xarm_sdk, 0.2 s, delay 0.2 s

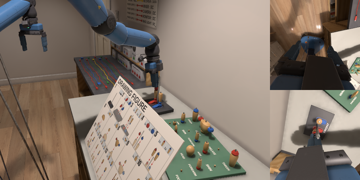R 462 -612 904, -10 -15 -98, -83 56 0, 5. L 511 14 1061, 0 0 -100, 0 -100 0, 94. Base. Camera -553 -503 1325, 91 0 -41, 1 -100 3
right.set_servo_cartesian([461.9, -612.1, 903.9, -180.0, -10.2, -124.3])
right.set_gripper_position(41)
left.set_servo_cartesian([511.4, 14.2, 1061.3, 179.9, -0.1, 0.0])
left.set_gripper_position(850)
base.move(0.0, 0.0, 0.0)

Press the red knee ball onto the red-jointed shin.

right.set_servo_cartesian([461.7, -611.4, 905.5, -179.8, -9.7, -124.4])
right.set_gripper_position(177)
left.set_servo_cartesian([511.9, 13.4, 1061.1, 180.0, -0.1, 0.0])
base.move(0.0, 0.1, 0.0)
